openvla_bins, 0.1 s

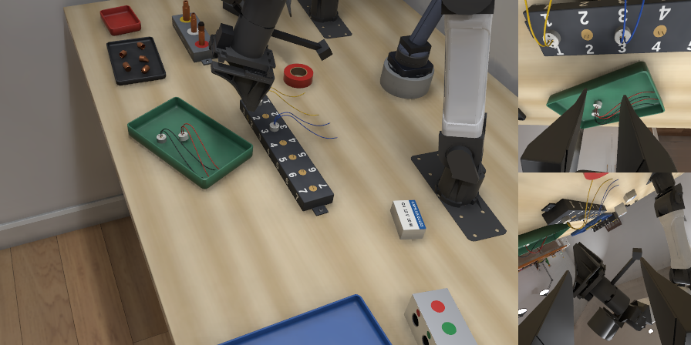R 21 -301 1091, 24 86 -46, 95 -30 -7, 75. L -12 -127 959, -36 69 62, 12 70 -71, 38. Camera 1450, 4 -71 -70

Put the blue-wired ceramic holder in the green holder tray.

128 128 128 128 128 128 255 138 130 132 129 118 118 128
